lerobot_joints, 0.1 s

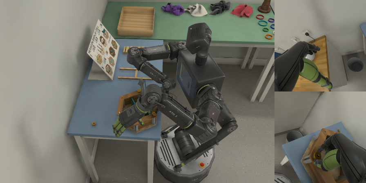R joints 97 3 -95 126 58 -97 113, 321 74 966, 0 0 -100, 99 16 0, 11, tips 14 27 125, 17 62 126, 7 45 69, -10 42 62, -22 41 56. L joints 125 50 -81 74 87 -97 23, 523 341 1286, -1 0 -100, -100 0 1, 96, tips 15 12 123, 21 -106 124, 4 -106 125, -13 -107 122, -28 -104 102. Torso joints 408. Base. Camera 621 955 2207, -15 -65 -75, -97 26 -3
{"right_j1.pos": 96.6, "right_j2.pos": 3.1, "right_j3.pos": -95.1, "right_j4.pos": 125.7, "right_j5.pos": 58.4, "right_j6.pos": -96.9, "right_j7.pos": 113.0, "right_grip.pos": 12, "right_thumb_x.pos": 14.4, "right_thumb_y.pos": 27.2, "right_thumb_z.pos": 125.0, "right_index_x.pos": 17.2, "right_index_y.pos": 61.8, "right_index_z.pos": 125.9, "right_middle_x.pos": 7.0, "right_middle_y.pos": 44.8, "right_middle_z.pos": 68.8, "right_ring_x.pos": -9.7, "right_ring_y.pos": 41.7, "right_ring_z.pos": 61.7, "right_little_x.pos": -21.9, "right_little_y.pos": 40.8, "right_little_z.pos": 55.5, "left_j1.pos": 124.7, "left_j2.pos": 50.1, "left_j3.pos": -80.8, "left_j4.pos": 73.6, "left_j5.pos": 86.6, "left_j6.pos": -97.3, "left_j7.pos": 23.1, "left_grip.pos": 100, "left_thumb_x.pos": 15.1, "left_thumb_y.pos": 12.0, "left_thumb_z.pos": 123.1, "left_index_x.pos": 21.1, "left_index_y.pos": -105.7, "left_index_z.pos": 124.2, "left_middle_x.pos": 4.0, "left_middle_y.pos": -106.2, "left_middle_z.pos": 125.3, "left_ring_x.pos": -12.5, "left_ring_y.pos": -106.9, "left_ring_z.pos": 121.5, "left_little_x.pos": -28.1, "left_little_y.pos": -104.4, "left_little_z.pos": 102.2, "t1.pos": 407.5, "forward.pos": 0.0, "left.pos": 0.0, "turn_left.pos": 0.0}

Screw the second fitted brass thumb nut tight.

{"right_j1.pos": 96.5, "right_j2.pos": 3.0, "right_j3.pos": -95.1, "right_j4.pos": 125.7, "right_j5.pos": 58.5, "right_j6.pos": -96.9, "right_j7.pos": 113.1, "right_grip.pos": 0, "right_thumb_x.pos": 16.4, "right_thumb_y.pos": 26.2, "right_thumb_z.pos": 124.9, "right_index_x.pos": 15.2, "right_index_y.pos": 63.8, "right_index_z.pos": 125.9, "right_middle_x.pos": 6.9, "right_middle_y.pos": 44.7, "right_middle_z.pos": 68.8, "right_ring_x.pos": -9.7, "right_ring_y.pos": 41.7, "right_ring_z.pos": 61.1, "right_little_x.pos": -21.7, "right_little_y.pos": 40.8, "right_little_z.pos": 55.6, "left_j1.pos": 124.7, "left_j2.pos": 50.2, "left_j3.pos": -80.8, "left_j4.pos": 73.7, "left_j5.pos": 86.6, "left_j6.pos": -97.3, "left_j7.pos": 23.1, "left_grip.pos": 100, "left_thumb_x.pos": 15.1, "left_thumb_y.pos": 12.0, "left_thumb_z.pos": 123.1, "left_index_x.pos": 21.1, "left_index_y.pos": -105.7, "left_index_z.pos": 124.2, "left_middle_x.pos": 4.0, "left_middle_y.pos": -106.2, "left_middle_z.pos": 125.3, "left_ring_x.pos": -12.5, "left_ring_y.pos": -106.9, "left_ring_z.pos": 121.5, "left_little_x.pos": -28.1, "left_little_y.pos": -104.4, "left_little_z.pos": 102.2, "t1.pos": 407.5, "forward.pos": 0.0, "left.pos": 0.1, "turn_left.pos": 0.0}
